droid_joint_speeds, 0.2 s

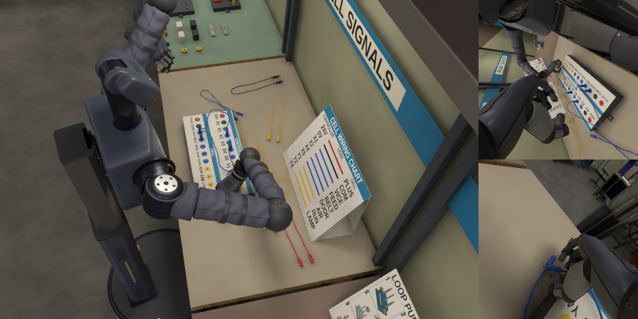R joints 74 29 -104 106 -77 89 67, 314 -118 35, 1 -4 -100, -98 -19 0, 13, tips 17 27 106, 17 66 108, 6 44 74, -10 40 67, -21 39 59. L joints 139 13 111 114 48 99 -46, 300 420 291, 51 -25 -82, 40 91 -3, 14, tips 18 -27 106, 17 -67 108, 7 -44 74, -10 -41 66, -21 -39 59. Torso joints 753. Base. Camera -10 -879 1385, 26 55 -79, 91 -42 1

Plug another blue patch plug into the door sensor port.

[0.13, -0.09, 0.12, 0.02, 0.18, 0.12, 0.11, 0.86, 0.000, 0.000, 0.000, 0.000, 0.000, 0.000, 0.000, 0.000, 0.000, 0.000, 0.000, 0.000, 0.000, 0.000, 0.000, 0.00, 0.01, 0.00, -0.01, 0.00, 0.00, 0.00, 0.86, 0.000, 0.000, 0.000, 0.000, 0.000, 0.000, 0.000, 0.000, 0.000, 0.000, 0.000, 0.000, 0.000, 0.000, 0.000, 0.000, 0.000, 0.000, 0.00]
